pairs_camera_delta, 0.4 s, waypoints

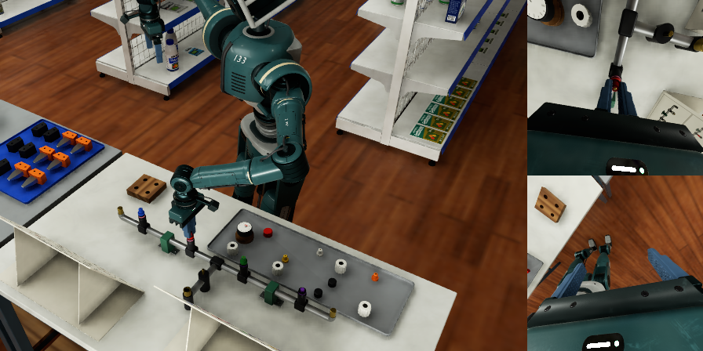R -390 -442 1913, -1 76 65, -44 -59 68, 110. L -220 167 1592, -1 76 65, -51 55 -66, 12. Base. Camera 2127, 1 -76 -65

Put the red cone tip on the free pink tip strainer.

R: position x=+0 y=+0 z=+0 | L: position x=+0 y=+1 z=+1 grip=+15 | base forward=+0 left=+0 turn_left=+0.0
